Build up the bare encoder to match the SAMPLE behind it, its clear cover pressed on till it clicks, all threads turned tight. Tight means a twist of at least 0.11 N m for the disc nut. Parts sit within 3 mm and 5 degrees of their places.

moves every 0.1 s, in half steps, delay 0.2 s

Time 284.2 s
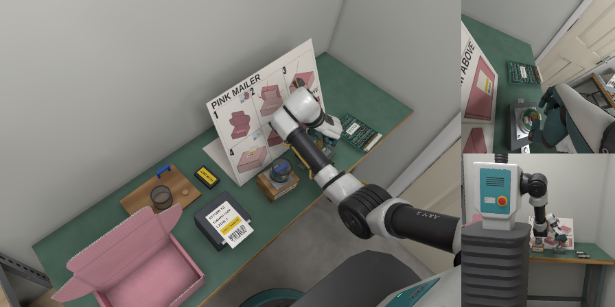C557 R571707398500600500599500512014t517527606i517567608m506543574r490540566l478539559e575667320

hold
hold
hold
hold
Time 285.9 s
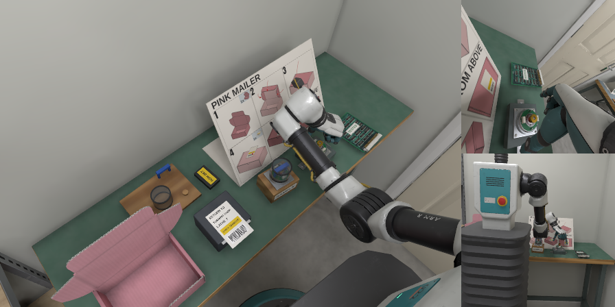C557 R571705397500600500598500518072t515488623i515606624m506543574r490540566l478539559e576668319

R495484507498486499500t500517502i499489502
R494474511496476500500t500515501i500489501
R491466514493466502500t500511500i500488500
R486458514490454503500t500510500i500490500
R484452515490446503500t500514500i500488500
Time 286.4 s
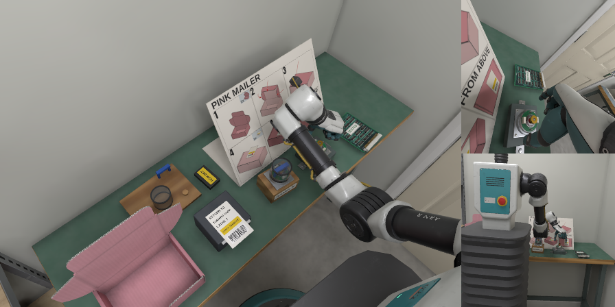C557 R571703399500600498596501527052t515502625i515595626m506543574r490540566l478539559e576668319

R484448509490440503500t500512500i500489500
R483450500491436501500t500510500i500489500
R484454492493436502500t500508500i500488500
R485458484496440500500t500508500i500489500
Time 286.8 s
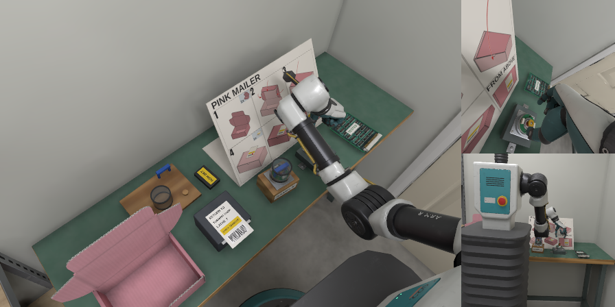C557 R568694402500600491580505559030t515517625i515581626m506543574r490540566l478539559e577668320

R488466481497448501500t501508498i501490498m500500499
R488472481497458501500t500503500i500496500m500501500
R492480482499470502500t501509498i501490498m500500499r500500499l500500499
R494486487499480502500t502520493i503479493m500500497r500500497l501500498
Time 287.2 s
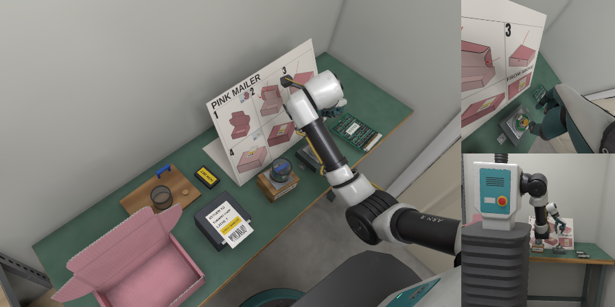C557 R565686400504599488549509587014t515527624i515567625m506543574r490540566l478539559e580670317

R497492490500490500500t500498500i500502500m500500501r500500501l501500500
Rl500500501
Ri498513504
R499498497
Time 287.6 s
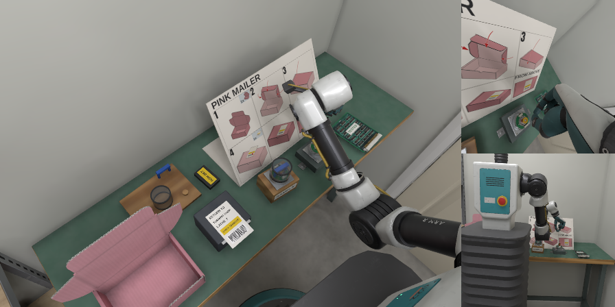C557 R564683397505599488534509594000t516539621i517553622m506543572r490540564l479539558e582671316

hold
hold
hold
R499498497
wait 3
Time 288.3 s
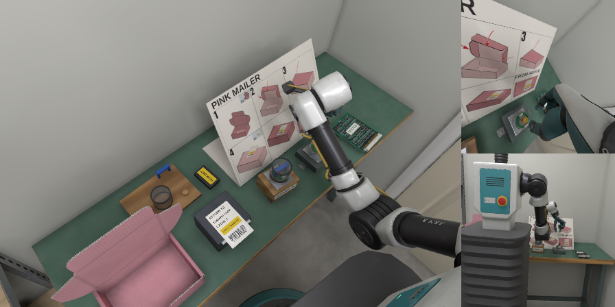C557 R564684397505599488534509594013t515527624i515566626m506544575r490540566l478539559e581671316

B500503501
B500512505
B500524510
B499537516
B499547520
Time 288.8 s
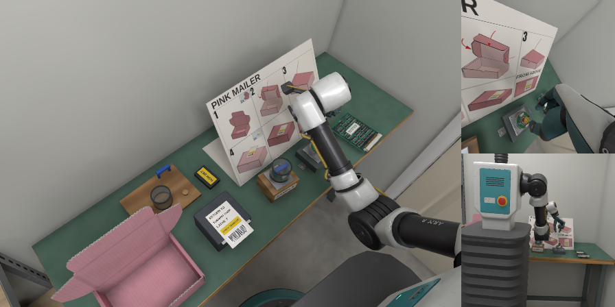C557 R563684397505599488534510594013t515527624i515566626m506544575r490540566l478539559e579671315

B499555523
B499558525
B498559525
B498556524
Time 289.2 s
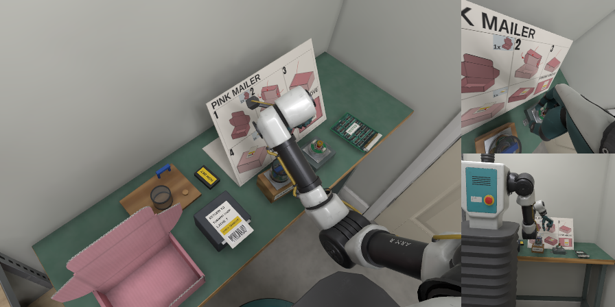C557 R537683384506599489528509595013t515527624i515566626m506544575r490540566l478539559e559671304

B498551522
B499542519
B499533514
B500520509
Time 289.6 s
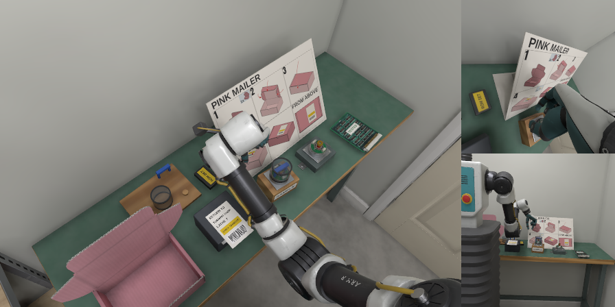C557 R508683368507599489521509597013t515527624i515566626m506544575r490540566l478539559e537671290

B500508504
hold
hold
hold
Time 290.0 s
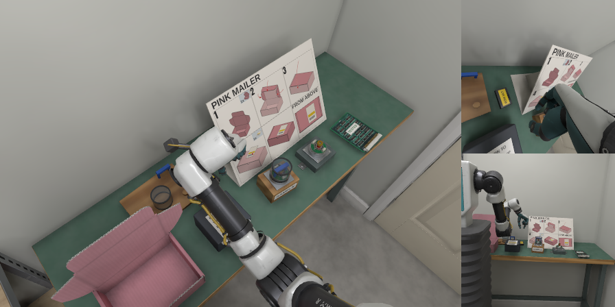C557 R496683360508599490518509598013t515527624i515566626m506544575r490540566l478539559e528671283

hold
hold
hold
hold
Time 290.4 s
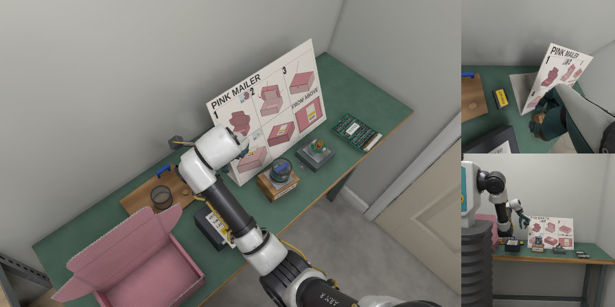C557 R498684361507599489518510598013t515527624i515566626m506544575r490540566l478539559e528671283

hold
R494502500499496502500
R480506501499488504500
R464514504497480507500
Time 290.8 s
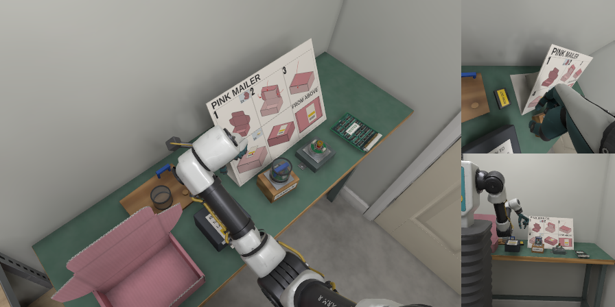C557 R497684361507599489518509598013t515527624i515566626m506544575r490540566l478539559e528671283

R453520510498474510500
R439530516500466513500
R428536520499458515500
R421544522498452516500
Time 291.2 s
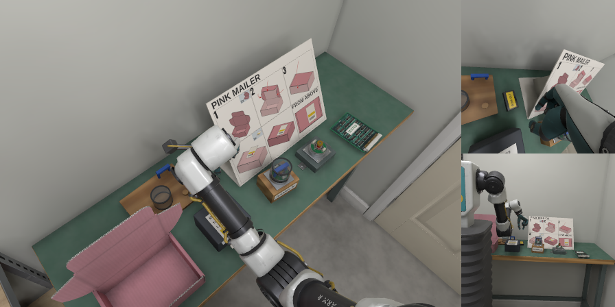C557 R491687362504599488506512599013t515527624i515566626m506544575r490540566l478539559e527671283

R418546525499450519500
R417548527501452520500
R417546529504454518500
R419544528504458517500
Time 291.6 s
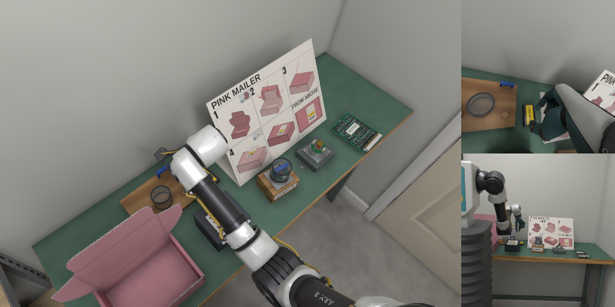C557 R475696367498599487473512595013t515527624i515566626m506544575r490540566l478539559e524669286

R423536529504462517500
R435526527505470515500
R447518523507478511500
R460510515505486508500
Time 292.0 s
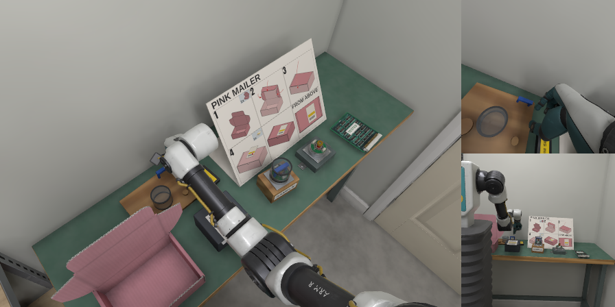C557 R458706373490599486444506583013t515527624i515566626m506544575r490540566l478539559e518663292

R473502509504492506500
R488498504501496503500
hold
hold
